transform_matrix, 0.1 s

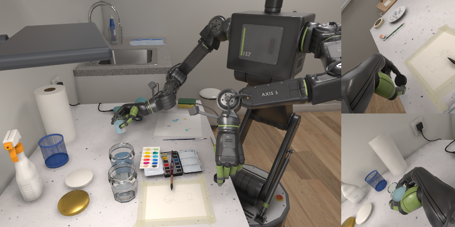R 603 -317 98, 92 7 -39, 8 -100 2, 21, tips 16 20 124, 16 66 125, 6 46 62, -10 43 56, -22 42 51. L 578 137 78, 0 -3 -100, -81 -58 1, 16, tips 14 -24 124, 15 -66 125, 7 -45 63, -10 -43 55, -22 -42 51. Camera 1053 384 565, -65 -60 -47, -67 74 -2
right matrix: 0.389 0.078 0.918 0.603 0.046 -0.997 0.065 -0.317 0.920 0.017 -0.392 0.098; gripper: 0.021; thumb: 0.016 0.020 0.124; index: 0.016 0.066 0.125; middle: 0.006 0.046 0.062; ring: -0.010 0.043 0.056; little: -0.022 0.042 0.051
left matrix: 0.582 -0.813 0.001 0.578 -0.813 -0.582 -0.026 0.137 0.021 0.015 -1.000 0.078; gripper: 0.016; thumb: 0.014 -0.024 0.124; index: 0.015 -0.066 0.125; middle: 0.007 -0.045 0.063; ring: -0.010 -0.043 0.055; little: -0.022 -0.042 0.051

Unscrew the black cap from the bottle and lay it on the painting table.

right matrix: 0.401 0.078 0.913 0.605 0.032 -0.997 0.071 -0.337 0.916 0.001 -0.402 0.066; gripper: 0.005; thumb: 0.017 0.039 0.120; index: 0.018 0.050 0.120; middle: 0.006 0.044 0.063; ring: -0.011 0.043 0.056
left matrix: 0.551 -0.834 -0.002 0.581 -0.834 -0.551 -0.009 0.150 0.006 0.007 -1.000 0.040; gripper: 0.002; thumb: 0.016 -0.044 0.118; index: 0.018 -0.046 0.119; ring: -0.010 -0.044 0.055; little: -0.022 -0.041 0.051
